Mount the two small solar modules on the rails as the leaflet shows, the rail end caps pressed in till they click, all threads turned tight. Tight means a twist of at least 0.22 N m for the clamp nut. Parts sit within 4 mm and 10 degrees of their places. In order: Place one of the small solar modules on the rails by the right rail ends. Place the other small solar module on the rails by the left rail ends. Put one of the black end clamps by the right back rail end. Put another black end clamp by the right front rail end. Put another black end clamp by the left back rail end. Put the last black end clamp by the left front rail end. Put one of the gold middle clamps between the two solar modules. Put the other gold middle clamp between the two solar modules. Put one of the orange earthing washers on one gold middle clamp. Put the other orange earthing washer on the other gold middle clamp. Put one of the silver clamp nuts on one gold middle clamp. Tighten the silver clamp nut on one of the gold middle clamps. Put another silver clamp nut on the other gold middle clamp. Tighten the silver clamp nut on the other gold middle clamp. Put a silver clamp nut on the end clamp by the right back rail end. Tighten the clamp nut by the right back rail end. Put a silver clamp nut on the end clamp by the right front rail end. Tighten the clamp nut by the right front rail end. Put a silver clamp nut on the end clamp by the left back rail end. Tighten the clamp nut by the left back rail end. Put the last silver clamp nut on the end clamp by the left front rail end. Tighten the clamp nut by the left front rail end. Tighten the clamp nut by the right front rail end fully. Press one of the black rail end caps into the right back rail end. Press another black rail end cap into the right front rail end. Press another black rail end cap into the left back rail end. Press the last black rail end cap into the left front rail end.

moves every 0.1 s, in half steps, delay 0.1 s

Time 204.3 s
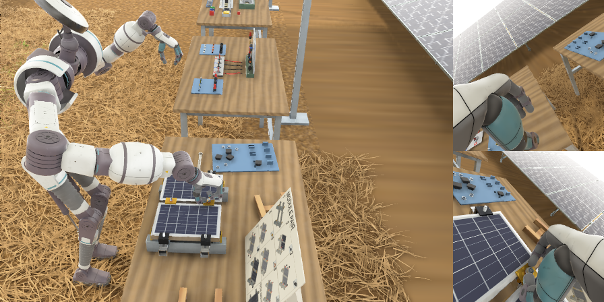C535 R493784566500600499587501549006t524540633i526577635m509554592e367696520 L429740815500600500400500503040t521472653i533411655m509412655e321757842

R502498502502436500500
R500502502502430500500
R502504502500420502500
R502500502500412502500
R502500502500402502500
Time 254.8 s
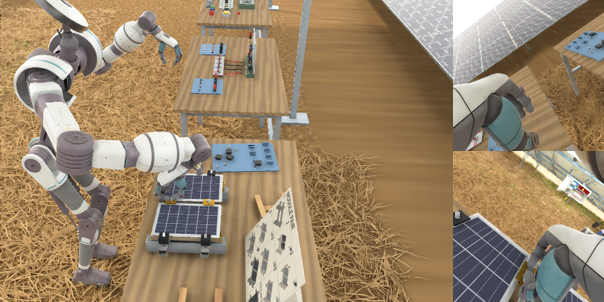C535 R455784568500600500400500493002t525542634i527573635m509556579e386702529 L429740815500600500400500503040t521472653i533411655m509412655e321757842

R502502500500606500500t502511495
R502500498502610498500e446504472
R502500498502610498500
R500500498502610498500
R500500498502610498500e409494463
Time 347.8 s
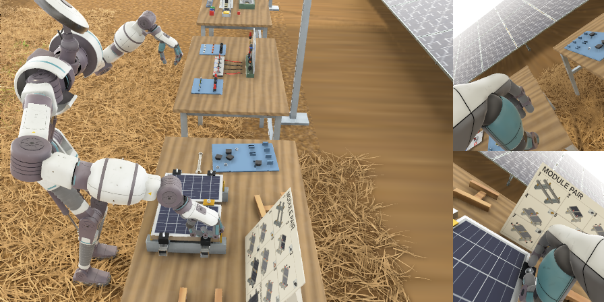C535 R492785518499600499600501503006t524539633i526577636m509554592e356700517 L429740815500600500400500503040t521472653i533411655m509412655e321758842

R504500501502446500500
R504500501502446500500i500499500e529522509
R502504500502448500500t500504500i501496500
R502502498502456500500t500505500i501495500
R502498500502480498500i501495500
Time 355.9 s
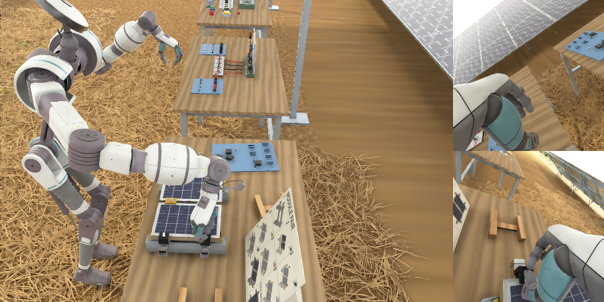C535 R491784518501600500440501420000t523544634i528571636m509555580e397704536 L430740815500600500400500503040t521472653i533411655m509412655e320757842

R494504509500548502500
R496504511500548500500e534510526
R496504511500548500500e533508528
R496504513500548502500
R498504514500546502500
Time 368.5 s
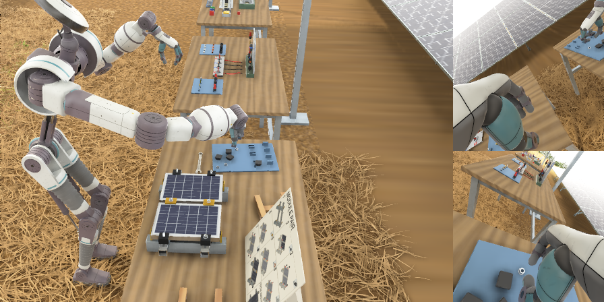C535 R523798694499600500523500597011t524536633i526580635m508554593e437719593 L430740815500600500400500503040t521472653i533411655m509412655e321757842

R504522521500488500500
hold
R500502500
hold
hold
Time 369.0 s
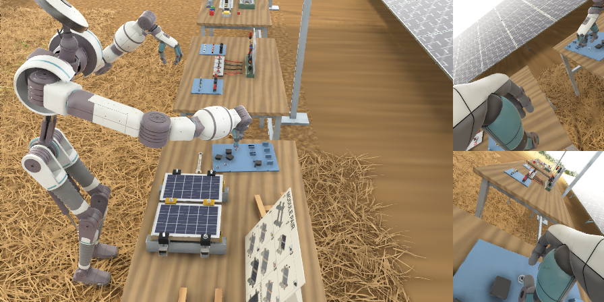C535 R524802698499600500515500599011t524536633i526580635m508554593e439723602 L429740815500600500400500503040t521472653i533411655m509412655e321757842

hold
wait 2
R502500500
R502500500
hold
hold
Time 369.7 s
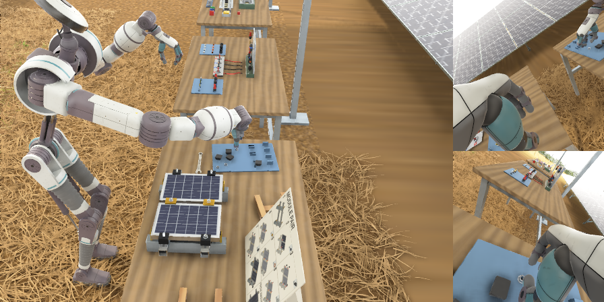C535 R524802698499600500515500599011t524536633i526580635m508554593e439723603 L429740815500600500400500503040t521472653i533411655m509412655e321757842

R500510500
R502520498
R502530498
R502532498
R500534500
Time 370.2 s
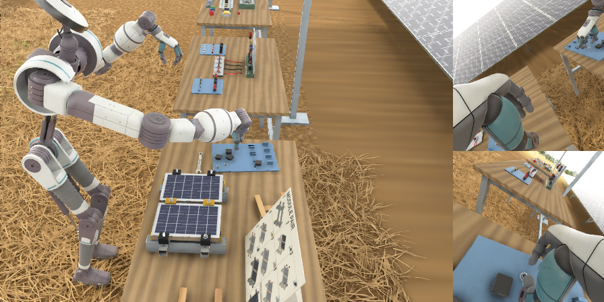C535 R524807698499600500515500599011t524536633i526580635m508554593e439727604 L429740815500600500400500503040t521472653i533411655m509412655e321757842

R500528500
R500520500
R500516500
hold
hold
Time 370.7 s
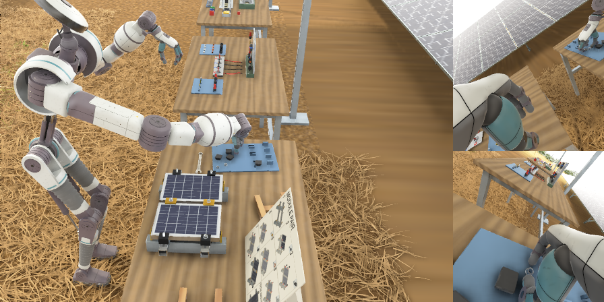C535 R524812698500600500515500599011t524536633i526580635m508554593e438730606 L429740815500600500400500503040t521472653i533411655m509412655e321757842

R498504500t500502500i500499501
Rt500506500i500496501
hold
Ri500495500
Rt500502500i501495500
Rt500502500i501495500
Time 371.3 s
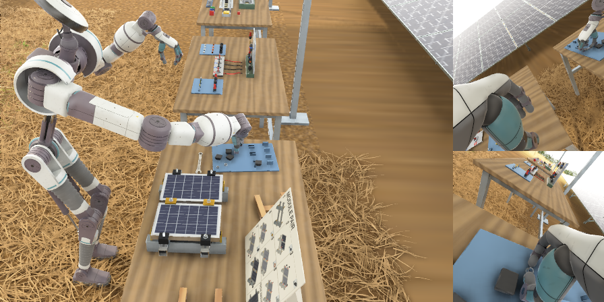C535 R524812698500600500515500599003t524542633i526576635m508554593e438730606 L429740815500600500400500503040t521472653i533411655m509412655e321757842

Rt500502500i501496501
Rt500499499i499500500
Rt500501499i500498499m500500498
Rt500502498m500499496
Rt500503499i500497499
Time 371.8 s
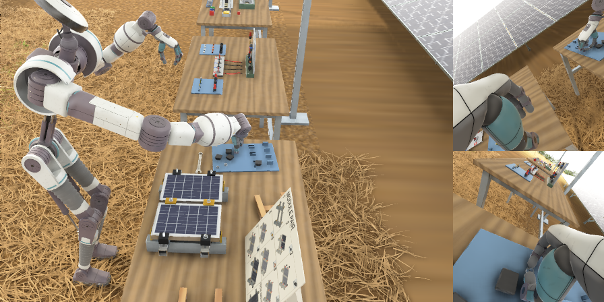C535 R524812698500600500515500599001t524542633i527574635m508554591e438730606 L429740815500600500400500503040t521472653i533411655m509412655e321757842

Rm500500496
Rm500500496
Rm500500496
Rm500500496
R500502498t501504499i501496499m500500496
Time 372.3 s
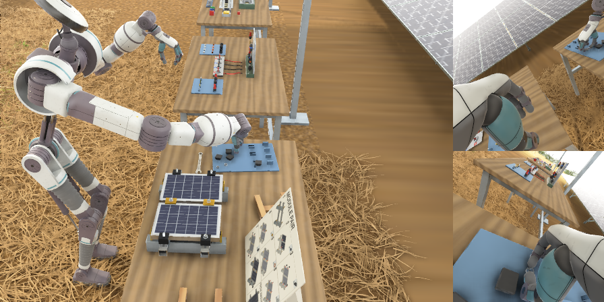C535 R524812698500600500515500599001t524542633i527574635m508554584e438730606 L429740815500600500400500503040t521472653i533411655m509412655e321757842

R500496498t501505498i501495498e503490496
R500488498m500501497
R500476498i501494498
R499464496m500501498
R493456482500496500500t500503499i500496499m500501498
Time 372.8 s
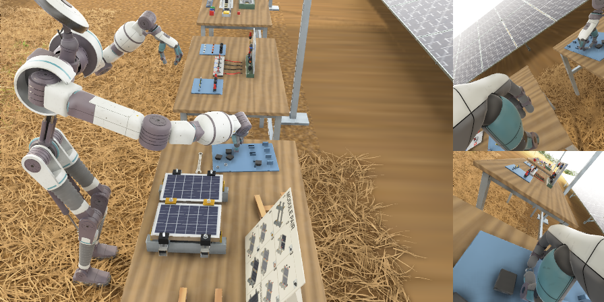C535 R524807697500600500515500599001t524543633i527574635m508555580e439727604 L430740815500600500400500503040t521472653i533411655m509412655e321757842

R486454465500492500500t500502499i500497499m500501500
R476458439500486500500m500500502e486474441
R468460419500482500500t501503498i501497498e481476427
R466458408500478500500i501496498e475480422
R462460404500478502500t501504498m500500499e473484424
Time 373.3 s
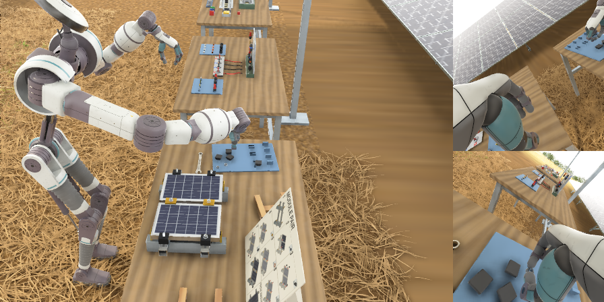C535 R519797684501600500504500600002t524542633i527573635m508555581e436722592 L430740815500600500400500503040t521472653i533411655m509412655e321757842

R462460404500476502500t500505498e470482428
R462458404500476502500t500506498i501495498m500500498e469482433
R462458404500478502500e467482435
R463458402499478504500i501494497e466480439
R461458401499476504500e468478443
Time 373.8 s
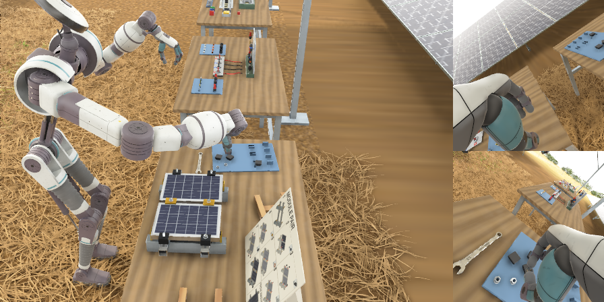C535 R509786659501600500484500599002t524542633i527573636m508555579e427717572 L429740815500600500400500503040t521472653i533411655m509412655e321758842

R461460403500476502500e467478445
R462460404500478502500e465480447
R462460404499478504500e468480454
R463464402500476502500e465482455
R461472401500476502500e463484455
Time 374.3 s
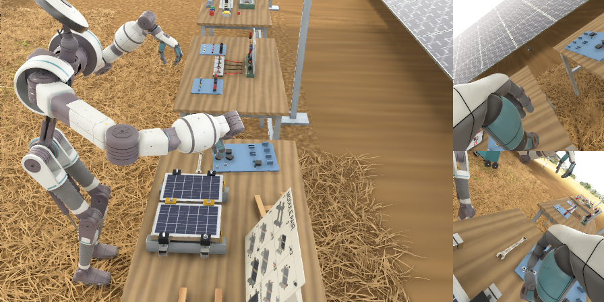C535 R498775631501600500462500593002t524542633i527573635m508555579e416711554 L429740815500600500400500503040t521472653i533411655m509412655e321758842

R459484399498478502500e461488456
R460494397498478502500e461492458
R460496395500476502500e458492460
R458504395499476504500e462496465
R460502395498478502500e460494464
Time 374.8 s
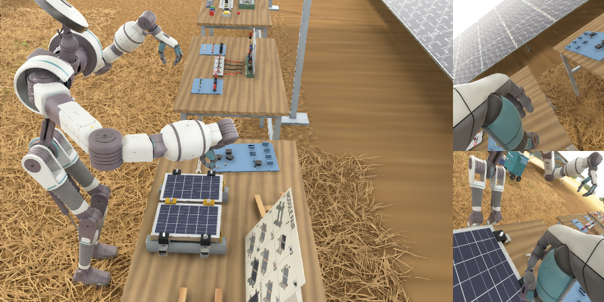C535 R487772605501600501444500583002t524542633i527573635m508555579e405709543 L429740815500600500400500503040t521472653i533411655m509412655e321758842

R460502395498478502500e461492467
R460502395498478502500e461494469
R460500395498476502500e463494471
R460500395498476502500e462492473
R460502395500478502500e462492473
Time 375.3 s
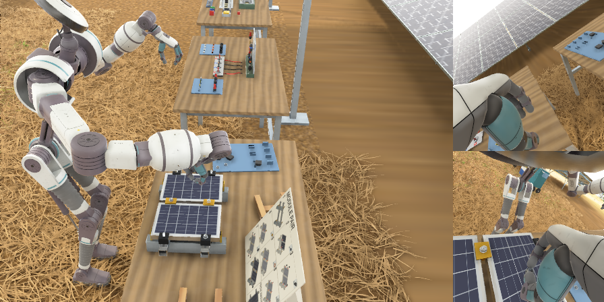C535 R477772578501600500428500570002t524542633i527573635m508555579e394707534 L429740815500600500400500503040t521472653i533411655m509412655e321758842

R460500395500478502500e462492475
R458504395498478502500e463494477
R460500395498476502500e463492479
R460502395498476502500e465492479
R458504395498478502500e465494479
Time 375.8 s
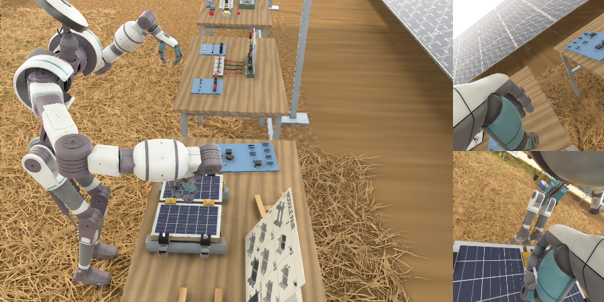C535 R466773551500600501416500554002t524542633i527573635m508555579e383705528 L429740815500600500400500503040t521472653i533411655m509412655e321758842

R460500395498478500500
R460502397498478500500
R461510401498478502500e474488485
R468522417498480502500e479488490
R477530435498484500500
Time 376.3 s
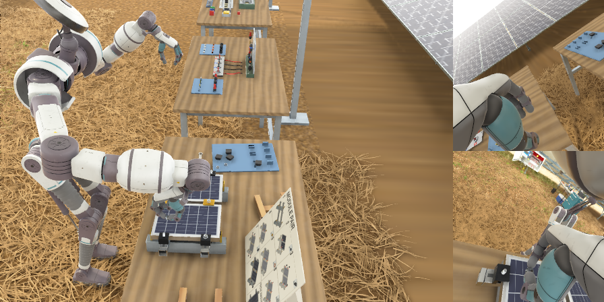C535 R456774525500600501407500537002t524542633i527573635m508555579e375703524 L429740815500600500400500503040t521472653i533411655m509412655e321758842

R487530461498490500500
R493526481
hold
R500504500t501504499i500496498
Rt501502499i500497498m500500501
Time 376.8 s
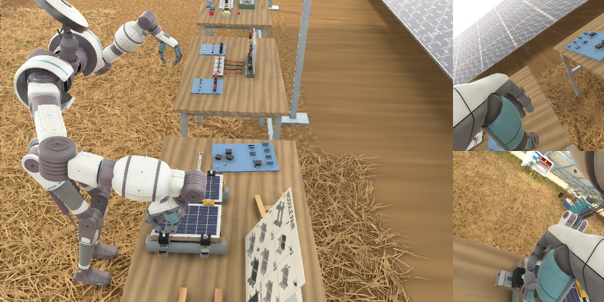C535 R454779520500600500406500533002t524542634i527573635m508555579e374704523 L429740815500600500400500503040t521472653i533411655m509412655e321757842

Rm500500503
hold
R500502498m500500503
hold
R502506498
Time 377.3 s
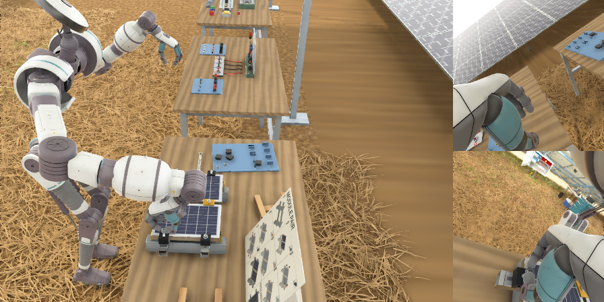C535 R454780520500600500406500533002t525542634i527573635m508555583e374704523 L429740815500600500400500503040t521472653i533411655m509412655e321757842

R502508498
R502510500
R502512500
R500514500
R500516500
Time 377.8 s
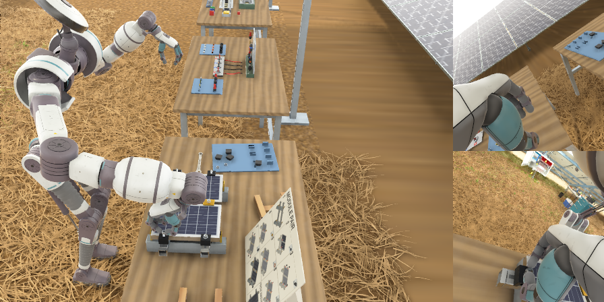C535 R454782520500600500406500533002t525542633i527573635m508555583e375705524 L429740815500600500400500503040t521472653i533411655m509412655e321757842

R500514500t500503499
R500510500
R500504498
Rm500500499
hold
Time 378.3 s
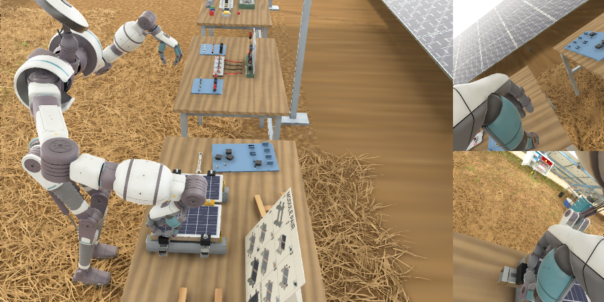C535 R454784520500600500406500533001t524543633i527573635m508555583e375706524 L429740815500600500400500503040t521472653i533411655m509412655e321757842

R500500500
R500500500500502500500i501496498m500500501
R500498500500514500500
R502498500500534500500
R502498500500564500500t500503499e489500494
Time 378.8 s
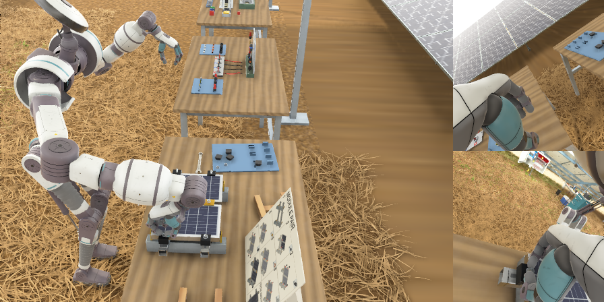C535 R454784520500600500408500539001t524543633i527573635m508555583e375706524 L429740815500600500400500503040t521472653i533411655m509412655e321757842

R502500500502592500500
R502500498502606498500
R502500498502610498500m500499501e434494474
R502500498502610498500m500499502
R502498498502608498500
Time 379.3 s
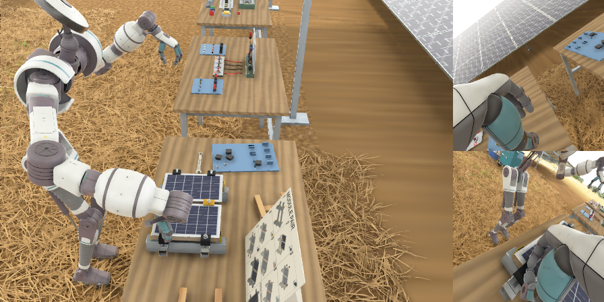C535 R455785520499600499470501595000t524543633i527573635m508555584e366706520 L429740815500600500400500503040t521472653i533411655m509412655e321758842

R500498498503608496500m500500502
R500498498501608496500
R500498498501606496500
R500498498503602496500
R500498498503588496500
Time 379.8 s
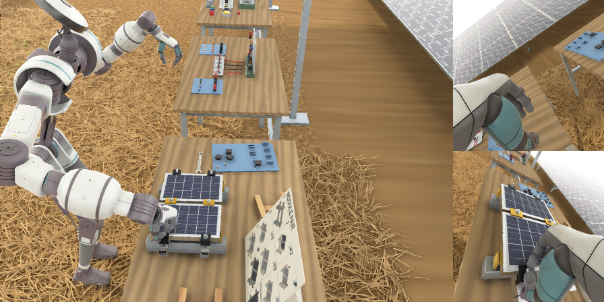C535 R455785519498600499568502573000t524543633i527573635m508554586e335700513 L429740815500600500400500503040t521472653i533411655m509412655e321758842

R500498500501574496500
R500498500498568498500
R500498500500564498500
R500498500500558498500
R500498500500556498500e474496499
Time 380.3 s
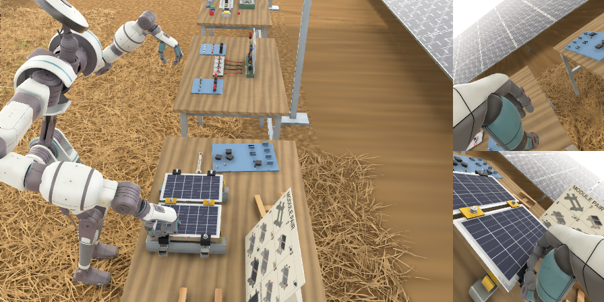C535 R454785519499600500598501521000t524543633i527572635m508554586e322696513 L429740815500600500400500503040t521472653i533411655m509412655e321757842

R500498500500556498500
R500498500500556498500
R500500500500556500500
R500500500500556500500
R500498500500558500500
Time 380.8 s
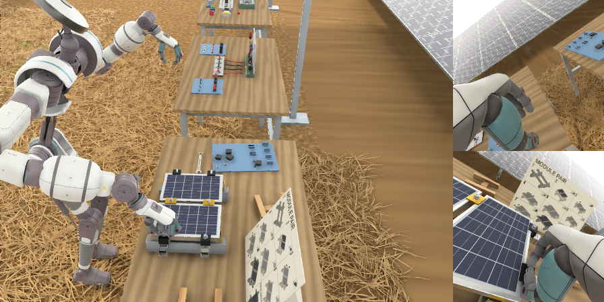C535 R454785519500600501596501471000t524543633i527572635m508554586e320696513 L429740815500600500400500503040t521472653i533411655m509412655e321758842

R498498500500566500500
R498498500500576500500
R498498500498584500500
R498498500498596502500
R498500500500606502500e593526503
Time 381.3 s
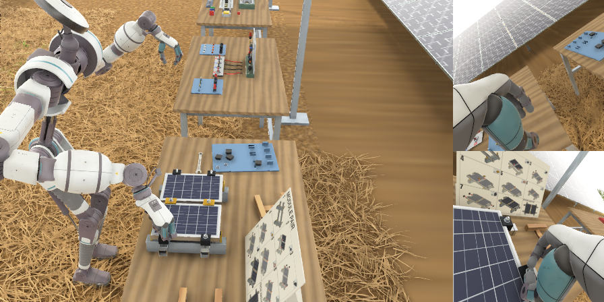C535 R454785519501600501562500422000t524543633i527573635m508554586e326698513 L429740815500600500400500503040t521472653i533411655m509412655e321758842

R500500502500610502500
R500498502499612504500
R498500502501610504500
R497500504501610504500e605524525
R497500504501610506500t502504499i500496498
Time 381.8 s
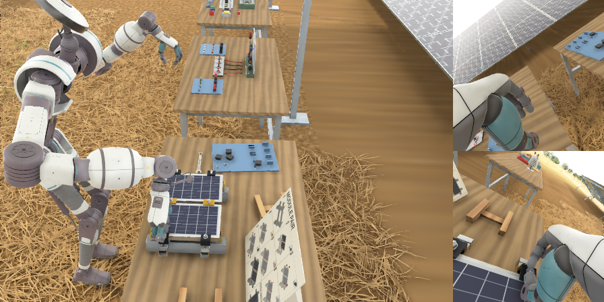C535 R454785520503600501461502408000t524542633i527572635m508554586e355705517 L430740815500600500400500503040t521472653i533411655m509412655e321757842

R499498504501604506500
R499500504501578504500
R497500504501550504500
R497500504501524504500
hold
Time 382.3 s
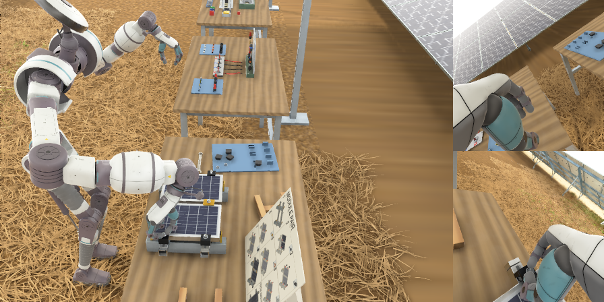C535 R454785520501600499415501447000t525543634i527572636m508554586e367710521 L430740815500600500400500503040t521472653i533411655m509412655e321757842

hold
R500494502502490500500t500502499i500497498
R500492500500476500500t500501500i500499500e489486494
R500490500500442500500t500499500i500500499e468480486
R498492498500410500500i500501500e443480479
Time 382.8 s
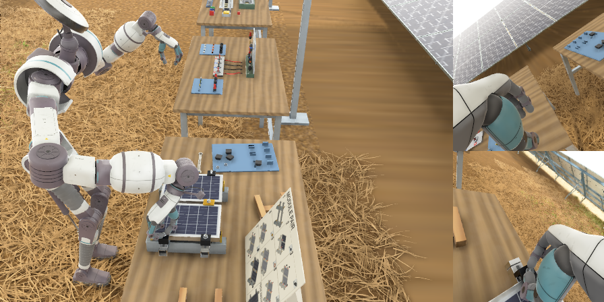C535 R454784520501600500427500431001t525543634i526574637m508554586e365708520 L430740815500600500400500503040t521472653i533411655m509412655e321758842

R496494497500394500500t500498500e421480476
R496496497500390500500t500498500i500501499
R496502497500388500500t500497500i500503500m500500503
R499502496500388498500t500499500i500503500
R500500498500390498500m500500505
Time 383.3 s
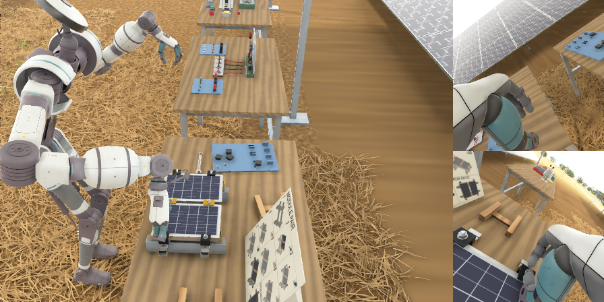C535 R454784519499600500517500401005t525540634i527576636m508554588e342702514 L429740815500600500400500503040t521472653i533411655m509412655e320757842

R498500498500392498500m500500504
R500500498501398496500
R500500498503406496500e425480497
R500500498502416498500m500500501
R500500498502428498500
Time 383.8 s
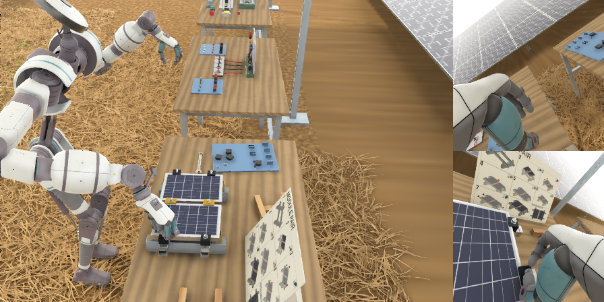C535 R454784519499600499583501444005t525540634i527577636m508554592e324697513 L429740815500600500400500503040t521472653i533411655m509412655e321758842

R502498498502438498500
R502500500504440499500
R500500498504442499500
R500500498502444498500
R502500498502446500500
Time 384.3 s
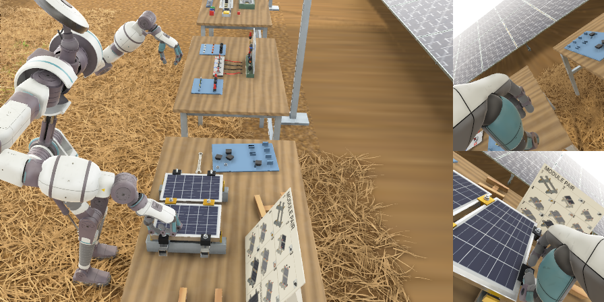C535 R454784519499600499600501503005t525540634i527577636m508554593e320695513 L429740815500600500400500503040t521472653i533411655m509412655e321758842

R504500499502446500500
R504500501502442500500
R502500502502438500500
R502500500502436500500
R502500500502430500500
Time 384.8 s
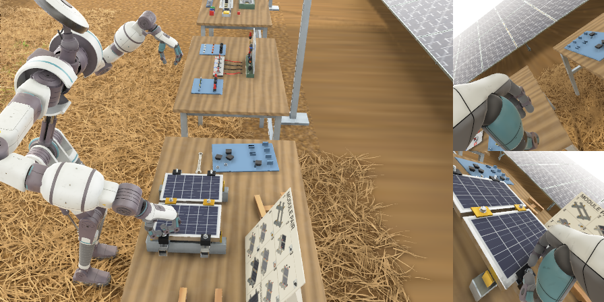C535 R455784519500600499585500553005t525540634i527577636m508554593e327698513 L429740815500600500400500503040t521472653i533411655m509412655e321758842

R502500502502418502500e575520501
R504500503500406502500
R506498503500398502500
R499506504499392504500e616522521
R499504504499390504500
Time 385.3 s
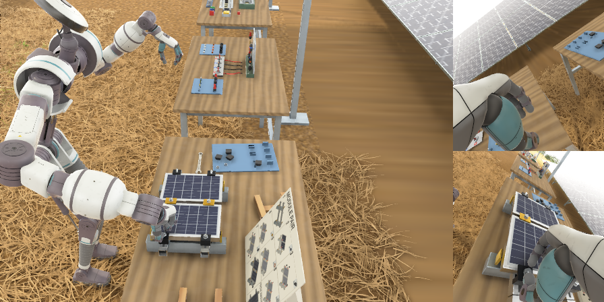C535 R455784520502600500516500599005t525540634i527577636m508554593e349703516 L429740815500600500400500502040t521472653i533411655m509412655e321757842

R500502502499396504500t500502500i500497500
R500504502497422506500t499505500i500494500
R500502502497454506500
R498500500497492504500t500499500i501494500
R498500500500528502500t501501498i501497498m500500499
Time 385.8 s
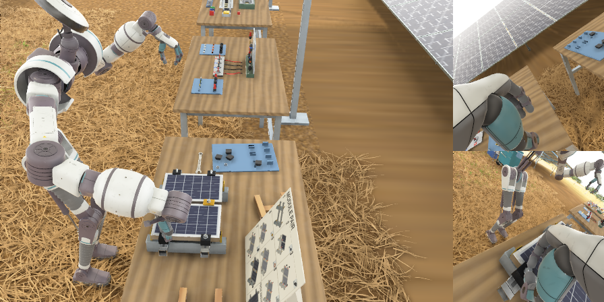C535 R455784520501600500461500592000t524542634i527572637m508554593e365706520 L430740815500600500400500503040t521472653i533411655m509412655e321757842

R498502498500568502500t501507496i501493496m500500497e444488482
R499502496500596502500t502512494i502490493m500499496
R499502496500608500500t501509496i501493496m500500496
R497502495500610498500t502510496i502491495m500500496
R496502497502606498500t502511496m500500496
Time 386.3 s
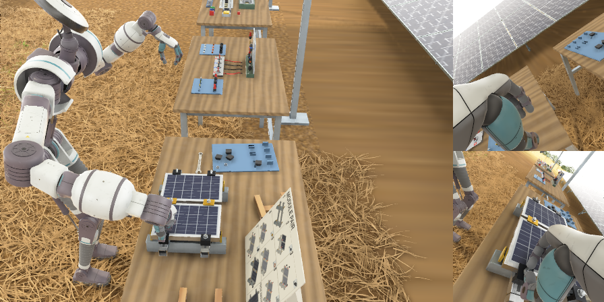C535 R455784519499600499529501596000t524543632i527571635m508554588e350704516 L429740815500600500400500503040t521472653i533411655m509412655e321758842

R496502497502602498500i502490495m500500496
R496502499503588496500t502512495i502489494m500500496
R496502501501576496500
R496504501500570498500m500500496
R498504502500564500500
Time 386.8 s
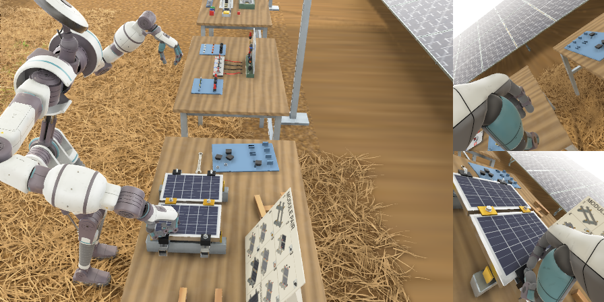C535 R455784519499600500592501540000t523544633i527571636m509554582e325697513 L429740815500600500400500503040t521472653i533411655m509412655e321758842

R498504502500560498500
R497504504500558498500m500502498e472496499
R497504504500556498500
R497504504500556500500
R499504504500558500500
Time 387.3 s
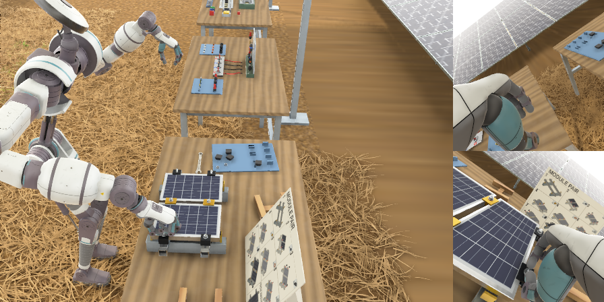C535 R454784518499600501599501489000t523544633i527571636m509556578e319696513 L429740815500600500400500503040t521472653i533411655m509412655e321758842

R499504504500560500500
R499504504498562500500
R500504502498570500500
R502504502500578500500
R501504504500588500500
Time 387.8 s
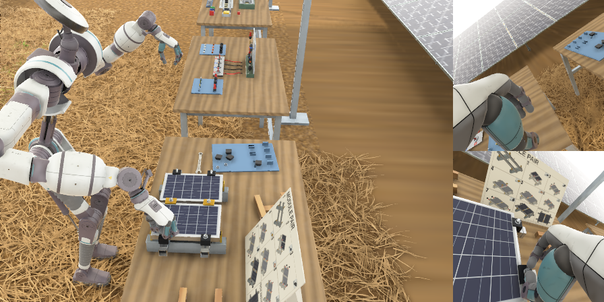C535 R454784519500600501581501441000t523544633i527571636m509556578e322696513 L429740815500600500400500503040t521472653i533411655m509412655e321758842

R501504504500600500500
R503504505498608500500e599528506
R503504505498610502500
R506504503500610502500
R506504503499610504500t504512495e612526522
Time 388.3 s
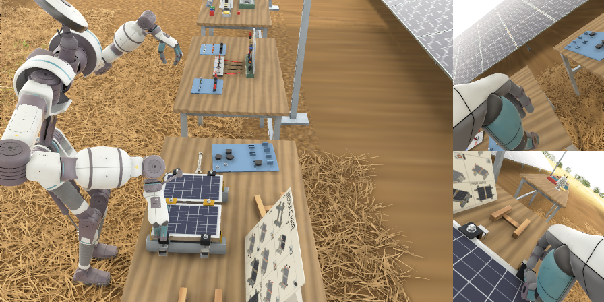C535 R453784519502600501493501400000t523544633i527571636m509556578e346703515 L429740815500600500400500503040t521472653i533411655m509412655e321757842

R506504503499610504500
R506504503499610504500
R506504501500598502500
R506504501500572502500
R506504499500542502500e534504512
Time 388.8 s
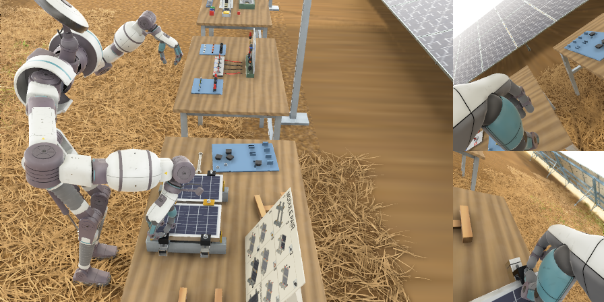C535 R453784520501600500420501441000t524545633i527572636m509556578e366709520 L429740815500600500400500503040t521472653i533411655m509412655e321757842

R505504497500518502500
hold
hold
R503502496500492500500t503508496i502490494
R503500496500476500500t501503499i500496498
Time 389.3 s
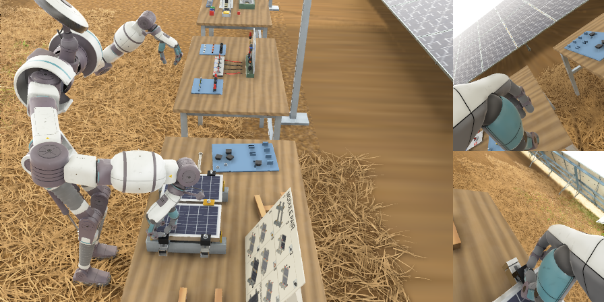C535 R454784520501600500416501445000t524545633i527572636m509556578e367708521 L429740815500600500400500503040t521472653i533411655m509412655e321758842

R503500494500442500500t500499500i500501500
R501500494498410500500
R499500496498394500500i500501500
R498500498498390500500t500499500i500501500
R499500496498388498500t500497500i500503500
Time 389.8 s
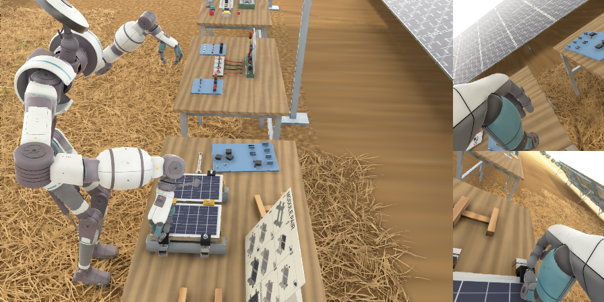C535 R454784520499600500467500406001t524543633i527573636m509556578e357706517 L430740815500600500400500503040t521472653i533411655m509412655e321758842

R499500496500388498500t500496500i500504500
R499500496500390498500t500496500i500503500
R500500498500392498500t500498500m500499504
R500498498501398496500t501500500i499500499m500498508
R500498498503406496500t500501500m500498509
